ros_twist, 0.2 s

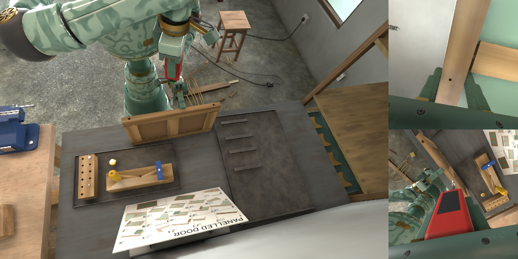R 436 -98 539, -2 1 -100, 67 -74 -2, 42. L 422 -38 234, 91 -42 0, 0 0 -100, 39. Base. Camera 743 -330 961, -27 34 -90, 62 78 11

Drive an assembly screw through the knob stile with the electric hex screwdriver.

right_twist: {linear: {x: 0.041, y: 0.210, z: -0.019}, angular: {x: -0.03, y: 0.06, z: -0.04}}
right_gripper: {position: 0.033}
left_twist: {linear: {x: 0.000, y: 0.000, z: 0.000}, angular: {x: 0.00, y: 0.00, z: 0.00}}
left_gripper: {position: 0.029}
cmd_vel: {linear: {x: 0.000, y: 0.000}, angular: {z: 0.00}}
